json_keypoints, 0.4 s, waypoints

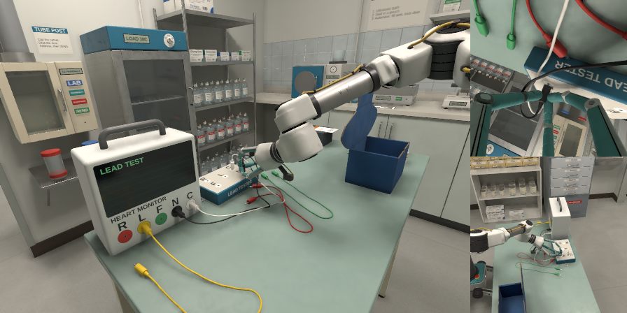R 780 -306 68, 84 -21 -50, 28 96 8, 4, tips 0 -18 197, 3 1 201, -3 1 200. Base. Camera 291 231 387, 65 -67 -36, -73 -68 -4
{"arm": {"points": [679.4, -281.2, 128.0, 776.9, -317.3, 66.9, 783.6, -294.7, 68.7], "thumb": [0.0, -17.9, 197.0], "index": [3.3, 0.8, 200.6], "middle": [-3.0, 1.2, 199.9]}, "base": [0.0, 0.0, 0.000]}

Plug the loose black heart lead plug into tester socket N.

{"arm": {"points": [678.9, -281.5, 114.2, 768.9, -341.7, 50.6, 789.8, -270.6, 56.2], "thumb": [0.0, 11.0, 185.7], "index": [-39.3, -22.6, 171.8], "middle": [38.0, -22.3, 172.9]}, "base": [-0.1, 0.0, 0.000]}
